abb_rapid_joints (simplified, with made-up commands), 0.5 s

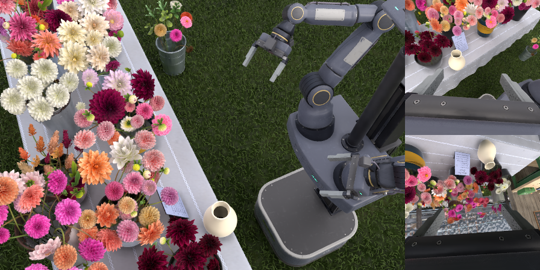R joints 16 -41 -3 118 23 61 128, 298 -266 543, 73 36 -58, -39 92 9, 110. L joints -14 -35 -5 120 12 59 138, 297 175 530, 54 -56 -63, -69 -72 6, 110. Torso joints 592. Camera 841 488 1608, -20 -48 -86, -91 41 -1
T_ROB_R: MoveAbsJ [15.6,-40.7,-3.3,118.4,22.6,61.1,128.3], v10, fine, tool0;
T_ROB_R: g_MoveTo 110.0;
T_ROB_L: MoveAbsJ [-14.1,-34.9,-4.9,119.8,11.7,59.4,137.9], v10, fine, tool0;
T_ROB_L: g_MoveTo 110.0;
Set_torso [592.0];

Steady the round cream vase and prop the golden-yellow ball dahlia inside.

T_ROB_R: MoveAbsJ [15.6,-40.7,-3.3,118.4,22.6,61.0,128.2], v10, fine, tool0;
T_ROB_L: MoveAbsJ [-8.8,-26.4,-1.1,118.0,15.4,56.8,129.0], v80, fine, tool0;
